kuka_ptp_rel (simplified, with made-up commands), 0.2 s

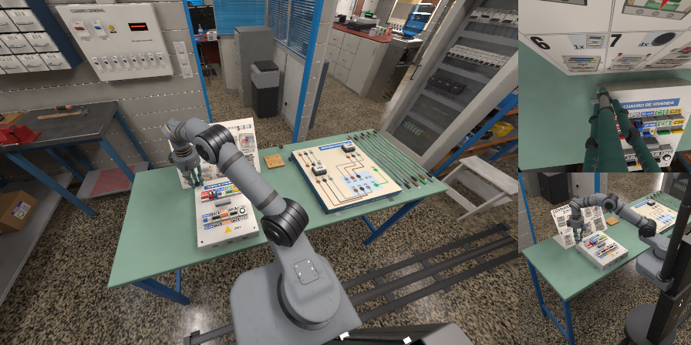R joints -2 -30 53 59 -23 80 -28, 621 266 75, 0 0 -100, 62 -78 0, 30. Torso joints 763. Base. Camera 16 145 736, 65 -21 -73, -30 -95 0

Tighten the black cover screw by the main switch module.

PTP_REL {A1 0.02, A2 0.04, A3 0.02, A4 -0.03, A5 0.03, A6 0.01, A7 -0.07}
GRIP(11.3)
